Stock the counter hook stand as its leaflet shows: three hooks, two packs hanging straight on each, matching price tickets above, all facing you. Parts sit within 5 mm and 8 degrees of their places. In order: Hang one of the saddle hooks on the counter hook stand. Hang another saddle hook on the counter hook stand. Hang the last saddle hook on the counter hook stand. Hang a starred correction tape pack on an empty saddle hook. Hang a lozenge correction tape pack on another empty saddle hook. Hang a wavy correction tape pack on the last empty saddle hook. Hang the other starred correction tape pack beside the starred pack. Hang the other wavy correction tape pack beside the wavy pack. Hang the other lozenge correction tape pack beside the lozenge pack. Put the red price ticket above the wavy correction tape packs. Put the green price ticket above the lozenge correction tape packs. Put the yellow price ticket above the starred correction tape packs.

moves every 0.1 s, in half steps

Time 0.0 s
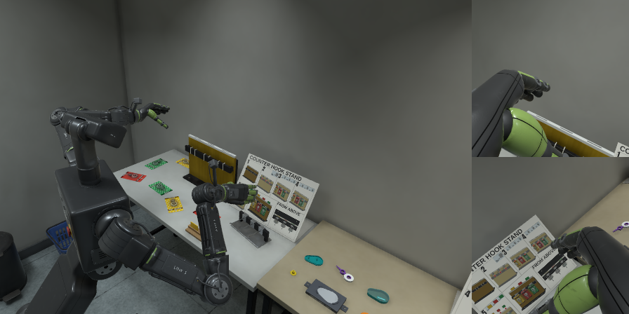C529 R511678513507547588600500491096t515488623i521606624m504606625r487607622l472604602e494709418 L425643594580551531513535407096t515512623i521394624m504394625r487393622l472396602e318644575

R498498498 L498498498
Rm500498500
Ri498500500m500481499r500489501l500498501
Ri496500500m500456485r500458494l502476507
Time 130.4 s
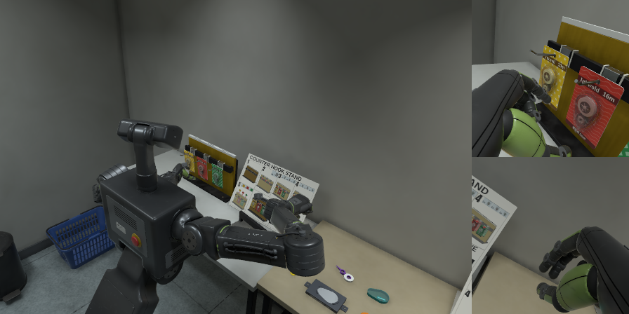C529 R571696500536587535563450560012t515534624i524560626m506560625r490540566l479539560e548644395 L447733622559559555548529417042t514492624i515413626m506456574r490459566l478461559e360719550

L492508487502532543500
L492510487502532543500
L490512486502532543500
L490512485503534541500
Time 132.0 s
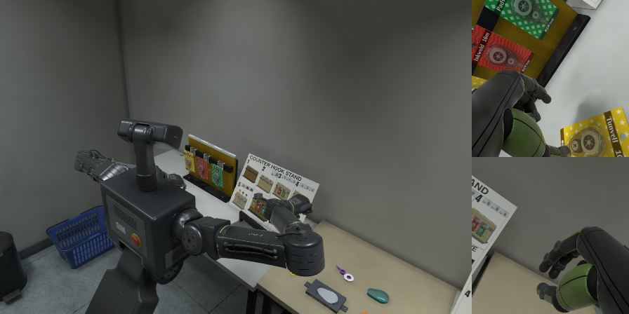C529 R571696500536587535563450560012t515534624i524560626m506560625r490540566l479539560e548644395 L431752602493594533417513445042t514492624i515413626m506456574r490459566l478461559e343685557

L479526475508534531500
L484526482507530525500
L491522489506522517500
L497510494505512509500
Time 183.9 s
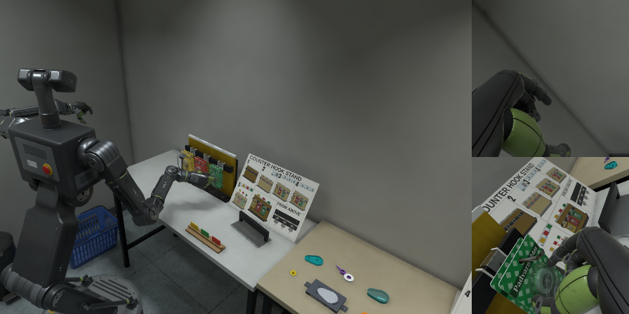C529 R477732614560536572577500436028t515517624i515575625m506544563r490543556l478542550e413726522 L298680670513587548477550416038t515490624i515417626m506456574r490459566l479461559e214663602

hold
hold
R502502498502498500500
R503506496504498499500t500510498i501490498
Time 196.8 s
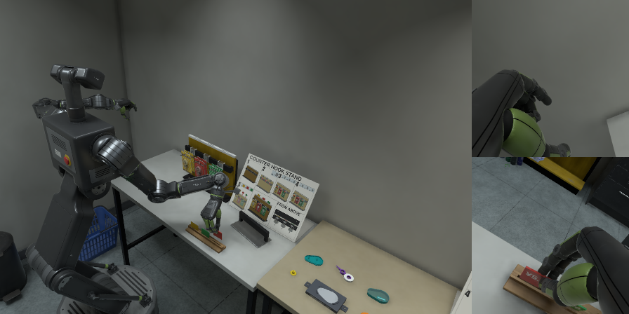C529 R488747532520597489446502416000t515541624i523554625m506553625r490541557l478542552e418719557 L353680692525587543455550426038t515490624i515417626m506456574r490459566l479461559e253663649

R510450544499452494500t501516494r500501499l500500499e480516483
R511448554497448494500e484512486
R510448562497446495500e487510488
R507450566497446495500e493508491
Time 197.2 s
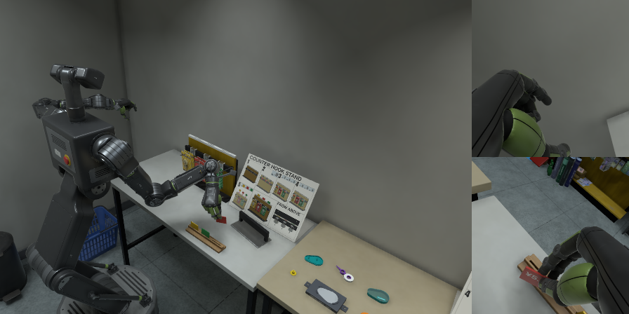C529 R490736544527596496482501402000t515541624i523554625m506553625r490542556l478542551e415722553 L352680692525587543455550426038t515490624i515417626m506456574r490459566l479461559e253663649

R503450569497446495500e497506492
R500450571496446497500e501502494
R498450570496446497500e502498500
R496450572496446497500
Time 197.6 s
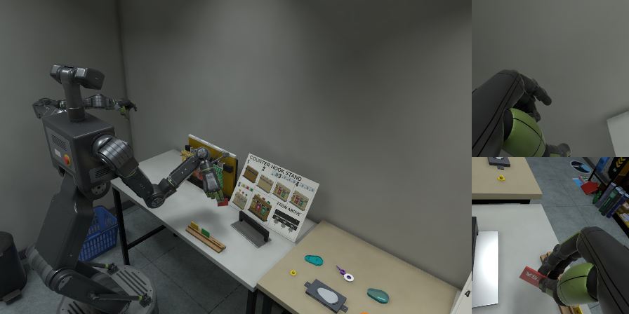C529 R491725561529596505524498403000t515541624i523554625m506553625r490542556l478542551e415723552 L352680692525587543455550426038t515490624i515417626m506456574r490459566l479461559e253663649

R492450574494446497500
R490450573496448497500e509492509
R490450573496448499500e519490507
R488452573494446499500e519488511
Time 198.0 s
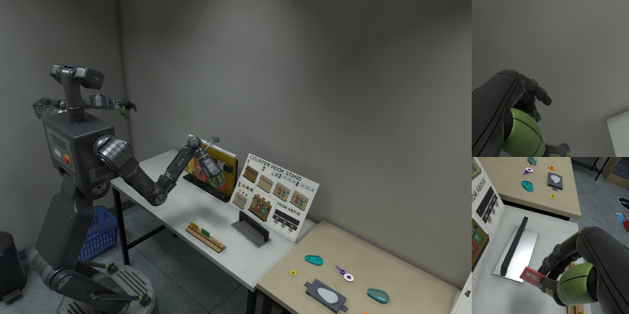C529 R488714578527596513560494420000t515541624i523554625m506553625r490542556l478542551e417721554 L352680692525587543455550426038t515490624i515417626m506456574r490459566l479461559e253663649

R486452575494446499500e516486516
R486454575496446499500
R485452577496446499500
R483454576496446501500
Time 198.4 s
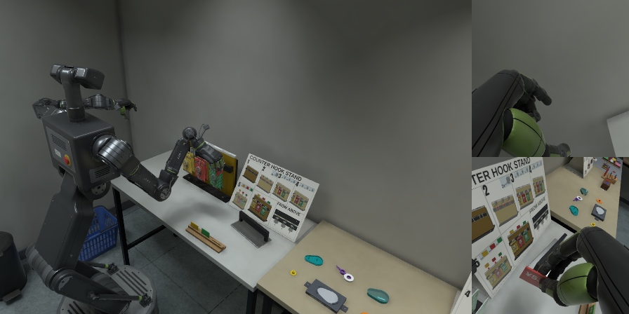C529 R485704596521596518587490452000t515541624i523554625m506553625r490542556l478542551e420717559 L352680692525587543455550426038t515490624i515417626m506456574r490459566l479461559e253663649

R483456576496446501500
R483456576496446501500
R483458576496448501500e521468527
R483460578496446501500e536464517
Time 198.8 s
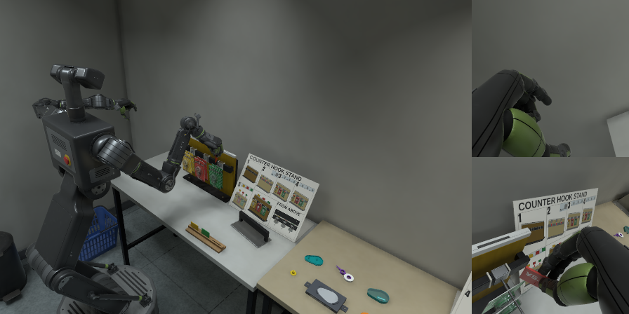C529 R480694614511597520599490492000t515541624i523554625m506553625r490542556l478542551e424710566 L352680692525587543455550426038t515490624i515417626m506456574r490459566l479461559e253663649

R483462576496446501500e536462517
R486466575497446504500
R487470577497448504500e525458524
R487474577497446504500e537456511
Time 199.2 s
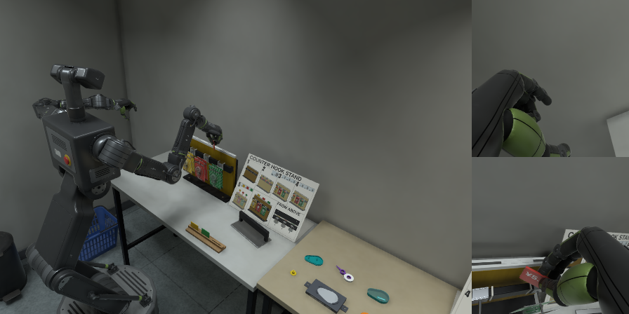C529 R476687632501598519594493533000t515541624i523554625m506553625r490542556l478542551e431701571 L352680692525587543455550426038t515490624i515417626m506456574r490459566l479461559e253663649

R490480571499446504500e544454500
R493492564501450506500e545456494
R497504554501452508500e542462492
R499516534501460508500e534474487
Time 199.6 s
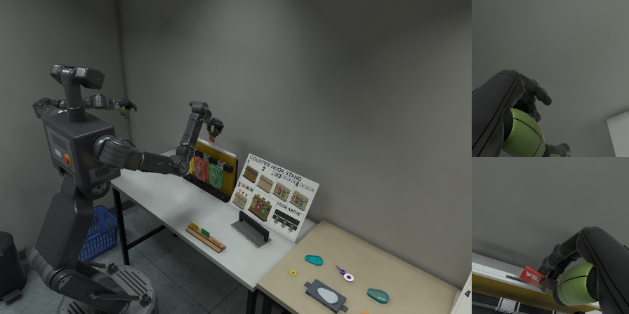C529 R474686647489598515574498567000t515541624i523554625m506553625r490542556l478542551e441691571 L352680692525587543455550426038t515490624i515417626m506456574r490459566l479461559e253663649

R502520518501472506500e525486483
R501512506501486504500
hold
R501500496
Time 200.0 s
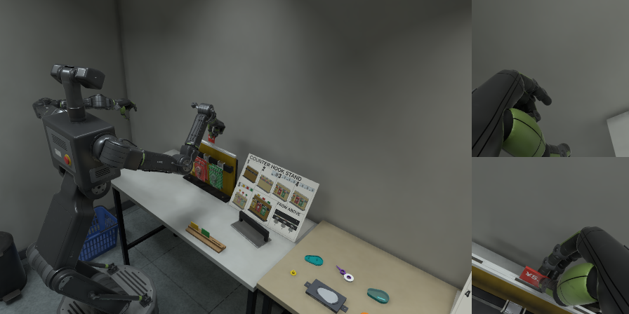C529 R474689649484598513565500576000t515541624i523554625m506553625r490542556l478542551e444689568 L352680692525587543455550426038t515490624i515417626m506456574r490459566l479461559e253662649

hold
hold
hold
hold
R503498494
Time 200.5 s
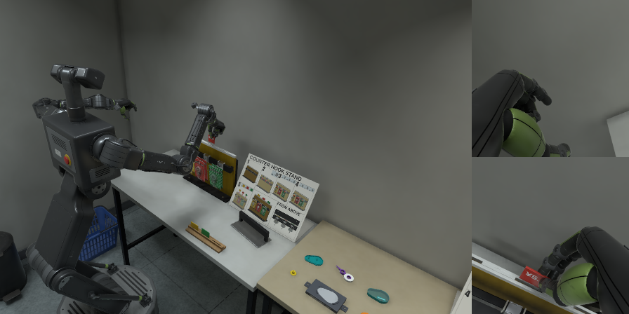C529 R474689649484598513565500576000t515541624i523554625m506553625r490542556l478542551e444689568 L352680692525587543455550426038t515490624i515417626m506456574r490459566l479461559e253662649

hold
hold
hold
R498500498502498500500
R498504498504496499500e506506489
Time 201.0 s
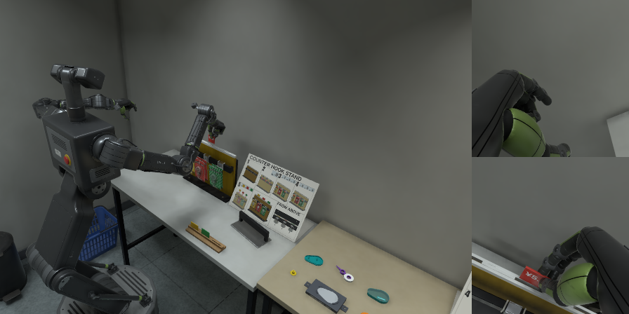C529 R474689649484598514564499577000t515541624i523554625m506553625r490542556l478542551e444689568 L352680692525587543455550426038t515490624i515417626m506456574r490459566l479461559e253662649

R498506498506496497500e508510483
R498506498506498497500
R496508499504498499500e506506489
R498508498
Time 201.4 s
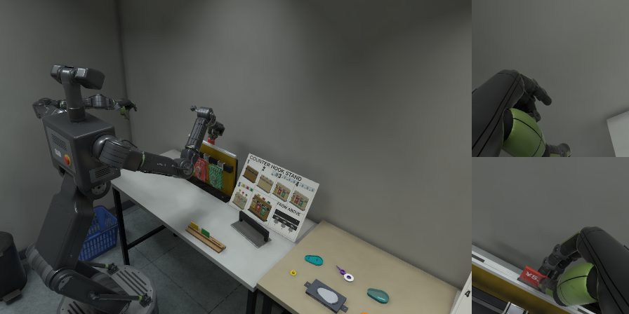C529 R473691650486597517563495578000t515541624i523554625m506553625r490542556l478542551e445691565 L352680692525587543455550426038t515490624i515417626m506456574r490459566l479461559e253663649

R501508496
R500506498
R500504498
R499504496
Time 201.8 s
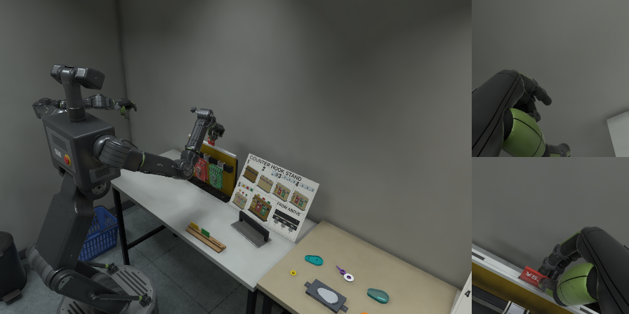C529 R473693650486597517563495578000t515541624i523554625m506553625r490542556l478542551e445692564 L352680692525587543455550426038t515490624i515417626m506456574r490459566l479461559e253663649

R499506496
R501508496t500516494r499501500
R500508498
R500508498
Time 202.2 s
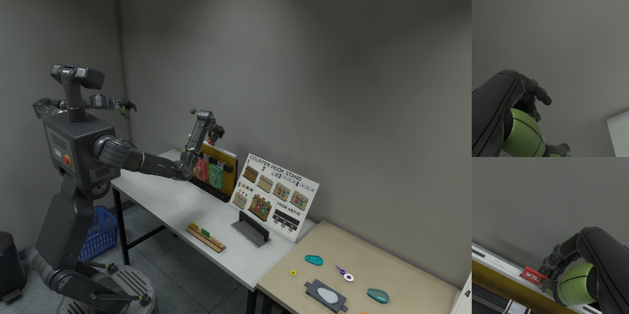C529 R473695650486597517563495578000t515541624i523554625m506553625r490543556l478542551e445694563 L352680692525587543455550426038t515490624i515417626m506456574r490459566l479461559e253663649

R501508496
R501508496
R501498496
hold
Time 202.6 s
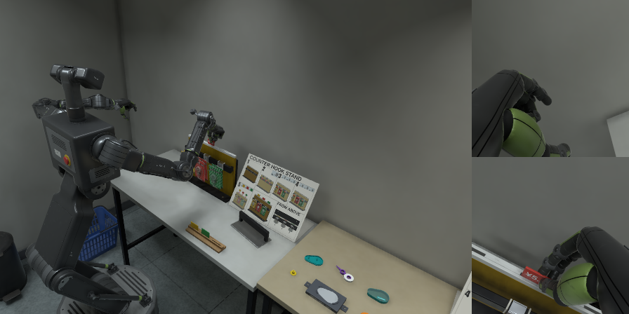C529 R473695649486597517563495578000t515541624i523554625m506553625r489543556l478542551e445694563 L352680692525587543455550426038t515490624i515417626m506456574r490459566l479461559e253663649

hold
R500498498
hold
hold
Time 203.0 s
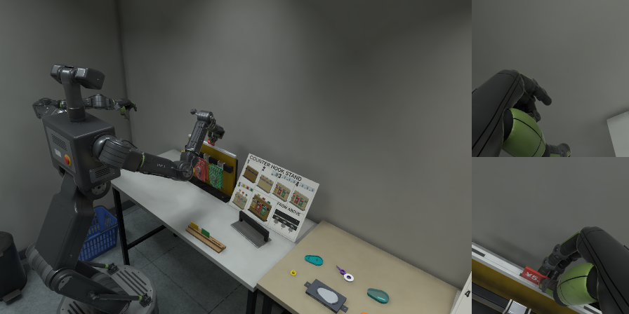C529 R473696650486597517563495578000t515541624i523554625m506553625r489543556l478542551e445694563 L352680692525587543455550426038t515490624i515417626m506456574r490459566l479461559e253663649

Rt500509497i499496499m499495498
Rt500501500i500499500m500499500
Rt500498500i500502500m500502500
Rt500496500i500504500m500504500
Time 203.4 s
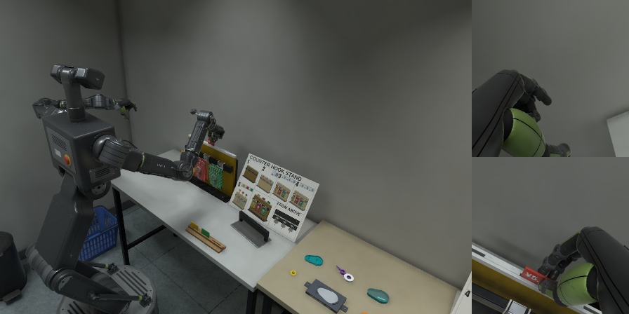C529 R473695650486597517563495578001t515539625i523555625m506555626r489543556l478542551e445694563 L352680692525587543455550426038t515490624i515417626m506456574r490459566l479461559e253663649

Rt500494499i500507499m500507499r500499502l500499501
Rt500494500i500506500r500498504l501499504
Rt500496500i500503500r500499503l501498506
Rt500499500r500499506l500500504
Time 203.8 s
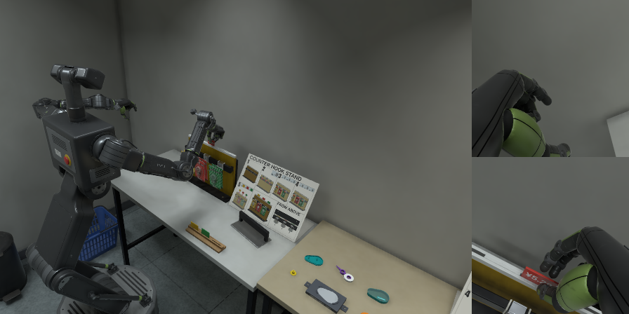C529 R473696650486597517563495578013t515533624i523561625m506561625r490541560l478540555e445694563 L352680692525587543455550426038t515490624i515417626m506456574r490459566l479461559e253663649

R501490496l500500502
R501474496r500499505l500500502
R501462496
R499458496
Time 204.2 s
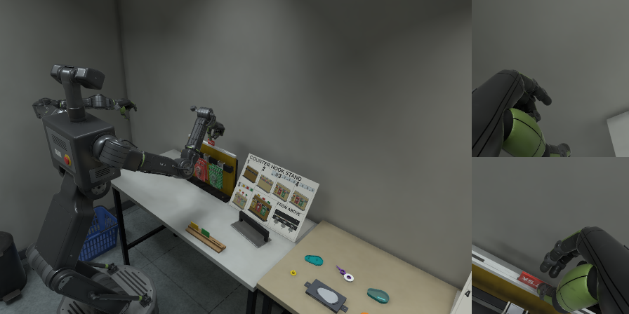C529 R473690649486597517563495578013t515533624i523561625m506561625r490540565l478540557e446692564 L352680692525587543455550426038t515490624i515417626m506456574r490459566l479461559e253663649

R500466498r500500501l501500501
R500482498l501500501
hold
Rl500500501
Rl500499501
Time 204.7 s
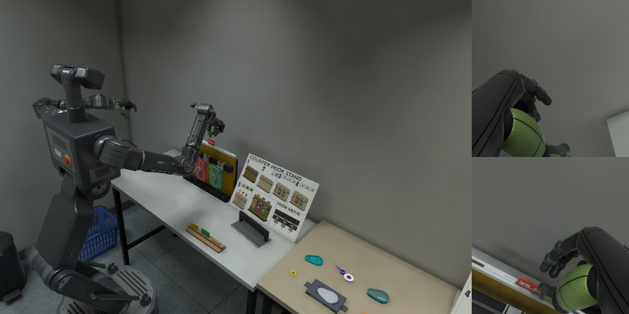C529 R473687650486597517563495578013t515533624i523561625m506561625r490540566l478540559e446689566 L352680692525587543455550426038t515490624i515417626m506456574r490459566l479461559e253663649

R501494494498496500500t500496500i500504500m500504500
R501480490496486499500
R503476480496474499500
R505484464494462501500
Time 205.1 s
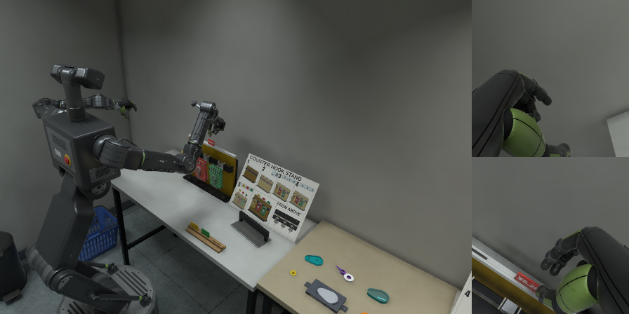C529 R473684647484598512551498586020t515530624i523565625m506565625r490540566l478539559e448686566 L352680692525587543455550426038t515490624i515417626m506456574r490459566l479461559e253663649

R505500450492452501500
R506512440494448501500
R505522434495446503500
R504528430495444503500
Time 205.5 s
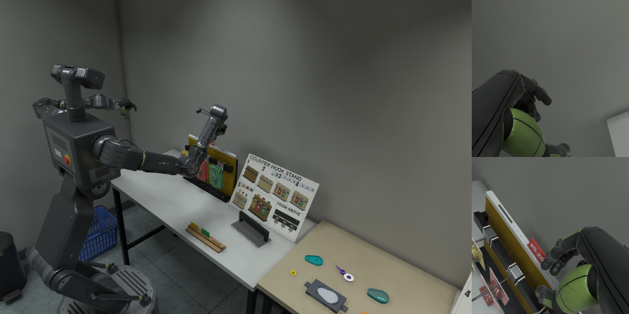C529 R475687633480598500513502599020t515530624i523565625m506565625r490540566l478539559e453685559 L353680692525587543455550426038t515490624i515417626m506456574r490459566l479461559e253663649

R504530428496444501500
R504532426497446504500e524498455
R502534426497446504500e532490442
R502536424497446504500e532484440
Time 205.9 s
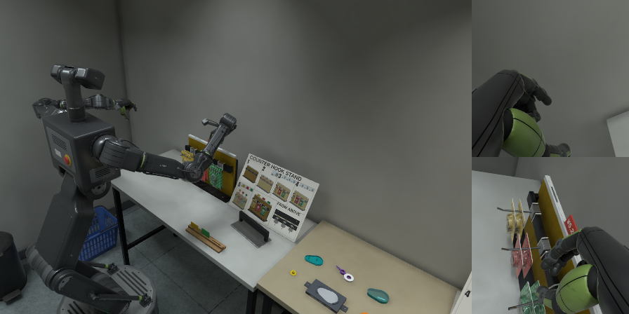C529 R475695617480597490471504596020t515530624i523565625m506565625r490540566l478539559e458685549 L352680692525587543455550426038t515490624i515417626m506456574r490459566l479461559e253663649

R500536423497444504500e528480443
R500538423497444504500e523478447
R500540423497446504500e521476450
R501540421497446506500e518474454
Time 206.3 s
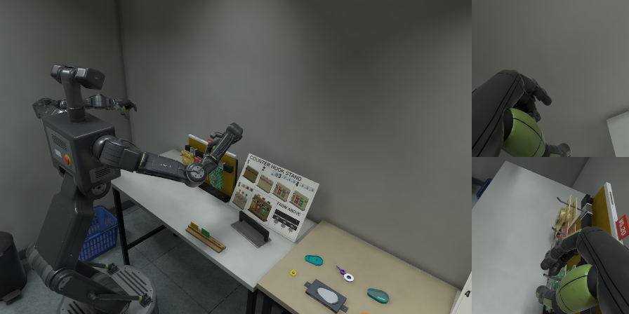C529 R476703600484597481434504575020t515530624i523565625m506565625r490540566l478539559e464681536 L353680692525587543455550426038t515490624i515417626m506456574r490459566l479461559e253663649

R501538421499446506500e516476460
R498540423499446504500e513478463
R496542423499446504500e511478465
R496542423499444504500e509476467
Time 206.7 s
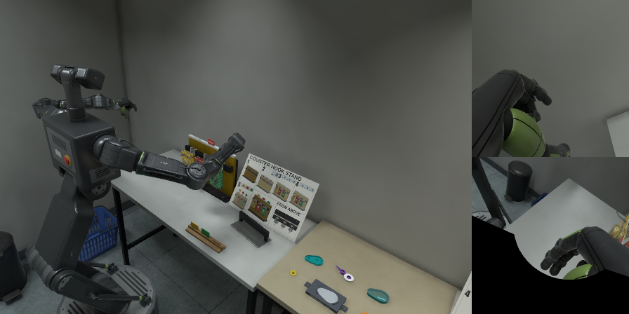C529 R476713583490596475409501541020t515530624i523565625m506565625r490540566l478539559e467676526 L353680692525587543455550426038t515490624i515417626m506456574r490459566l479461559e253663649

R496542425499444504500e506476469
R496542427501446504500e506478469
R496544425501446504500e506478471
R494546425502446502500e504478468
